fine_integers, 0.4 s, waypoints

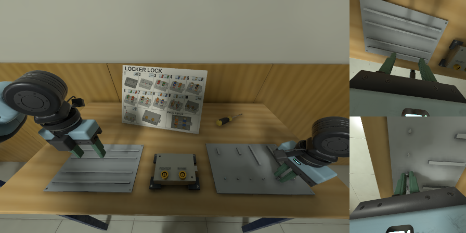R 382 -364 32, -1 0 -100, 96 27 0, 10. L 411 261 126, 0 0 -100, 0 -100 0, 60. Base. Head 0 40. Camera 208 0 445, 77 0 -64, 0 -100 0
38209,-36438,3208,-18996,-24951,27,958,41117,26104,12552,31406,9,-28,5989,0,0,0,10,6989

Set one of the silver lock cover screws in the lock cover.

38208,-35438,7208,-19032,-25012,-62,603,41126,26123,12462,31408,-144,88,5989,14,6,0,15,6993
